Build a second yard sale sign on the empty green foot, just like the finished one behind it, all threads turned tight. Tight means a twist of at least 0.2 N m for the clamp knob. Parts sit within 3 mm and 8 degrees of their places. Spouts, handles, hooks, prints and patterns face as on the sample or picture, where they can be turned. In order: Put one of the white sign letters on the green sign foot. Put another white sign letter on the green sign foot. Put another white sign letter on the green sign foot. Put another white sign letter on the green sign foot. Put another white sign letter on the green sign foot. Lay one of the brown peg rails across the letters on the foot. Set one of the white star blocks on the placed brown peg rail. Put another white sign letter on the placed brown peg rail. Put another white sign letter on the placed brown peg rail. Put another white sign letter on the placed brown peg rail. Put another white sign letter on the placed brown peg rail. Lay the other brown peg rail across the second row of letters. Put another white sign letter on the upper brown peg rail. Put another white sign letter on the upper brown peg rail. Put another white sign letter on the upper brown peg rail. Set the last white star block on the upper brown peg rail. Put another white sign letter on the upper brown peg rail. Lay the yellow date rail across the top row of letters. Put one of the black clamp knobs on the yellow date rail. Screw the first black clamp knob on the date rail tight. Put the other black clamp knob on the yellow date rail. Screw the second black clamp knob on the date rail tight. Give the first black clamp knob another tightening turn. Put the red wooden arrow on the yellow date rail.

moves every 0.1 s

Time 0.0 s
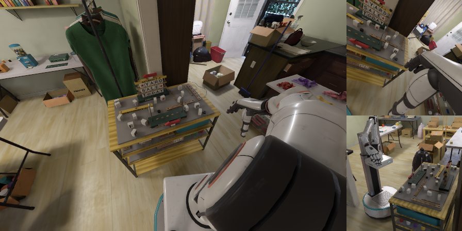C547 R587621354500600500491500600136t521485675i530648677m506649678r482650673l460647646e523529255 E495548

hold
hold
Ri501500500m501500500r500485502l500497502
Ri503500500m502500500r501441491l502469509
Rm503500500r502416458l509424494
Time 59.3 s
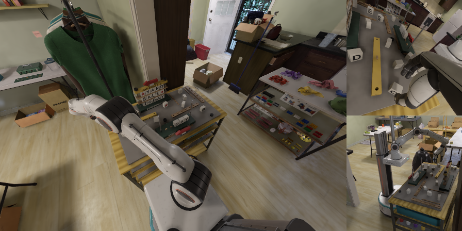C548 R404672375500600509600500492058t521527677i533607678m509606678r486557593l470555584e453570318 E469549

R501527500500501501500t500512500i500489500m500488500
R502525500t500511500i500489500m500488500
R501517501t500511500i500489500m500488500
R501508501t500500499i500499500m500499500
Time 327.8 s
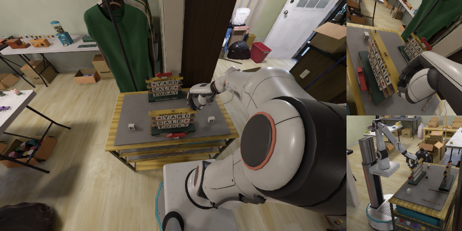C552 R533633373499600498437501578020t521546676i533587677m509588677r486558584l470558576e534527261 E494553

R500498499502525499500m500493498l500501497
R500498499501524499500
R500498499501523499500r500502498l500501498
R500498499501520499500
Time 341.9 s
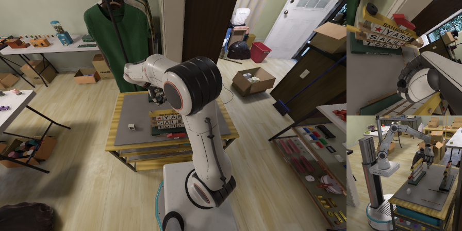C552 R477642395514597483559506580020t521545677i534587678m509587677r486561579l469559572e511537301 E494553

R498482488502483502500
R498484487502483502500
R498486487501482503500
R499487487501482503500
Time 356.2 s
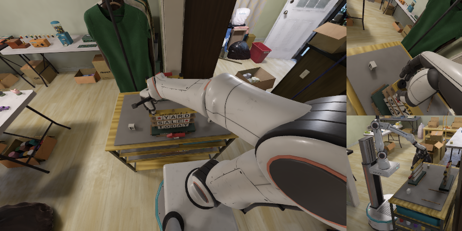C552 R466632366501600500444501583040t521535676i534597678m509597678r486557593l470556585e540527262 E494553

R501499501500484501500
R501499500500484501500
R501499500500482501500
R501500500500481501500
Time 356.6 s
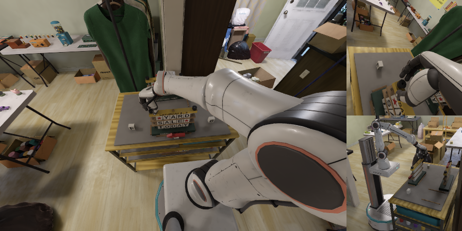C552 R466632366501600501424500565040t521535676i534597678m509597678r486557593l470556585e538526264 E494553

R501500501499481501500
R501499500499481500500
R501499500499479500500
R501500500499474501500
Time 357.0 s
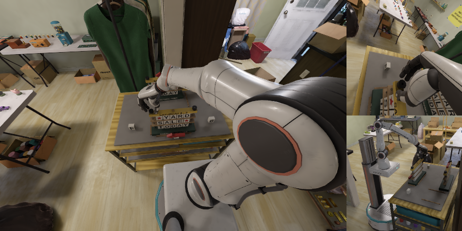C552 R465631366501600500407500538040t521535676i534597678m509597678r486557593l470556585e535526270 E494553

R501500500499469501500
R501500500500470501500
R501500500499483500500
hold
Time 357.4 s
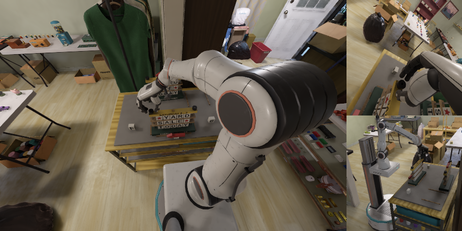C552 R465632366500600500400500504040t521535676i534597678m509597678r486557593l470556585e531527280 E494553

hold
R502500499500500500500
hold
hold
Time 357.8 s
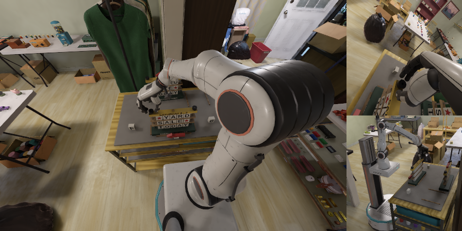C552 R466632366500600500400500504040t521535676i534597678m509597678r486557593l470556585e531527281 E494553

R501499500500501500500t500503500i500497500m500496500
R501499499500502500500t500509500i500491500m500491500
R501499499500503500500t500511500i500488500m500488500
R501500499500503500500t500511500i500488500m500488500
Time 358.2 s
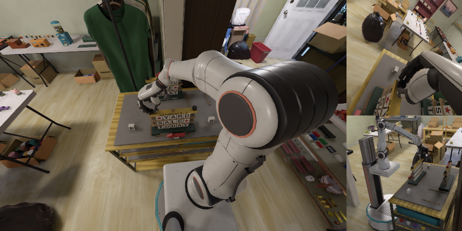C552 R466632366500600500400500508023t521543677i534588678m509588678r486557593l470556585e532527280 E494553

R501500499500502500500t500505500i500498500m500495500
R502500499500502500500t501502499i499498499m500499499
R502500499500503500500t501508497i499495498m500497497r500501497l501500497
R501500499500505500500t502514495i498491497m500493496r500500496
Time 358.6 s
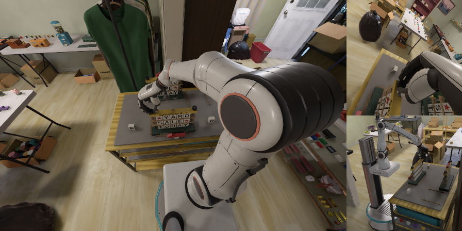C552 R466632366500600500401500512022t521544676i534588678m509587678r486557592l470556583e532527279 E494553

R501500499500514500500t502515496r500500496l501501496
R501499499501523500500t502515496i498490497m499492497r500500496l501501496
R502499498501528500500r500500496
R502499498501528500500r500501496l501501497
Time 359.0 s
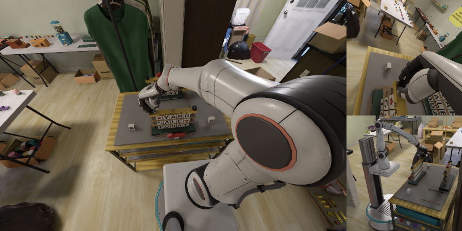C552 R466632366500600499411500546020t521545676i534587678m508586677r486557587l470557579e535526271 E494553

R501499499501522500500r500501496l500501497
R501499499501518500500
R501499499501517499500r499501496l500501497
R501499499501516499500
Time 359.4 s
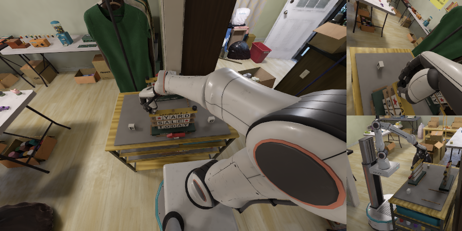C552 R466632366500600500425500566020t521545676i534587678m508586677r486558583l470558576e538526265 E494553

R501499499501516500500r499501497l500501497
R501499499500517500500
R501499498500516499500r500502498l500501498
R501499498500516499500
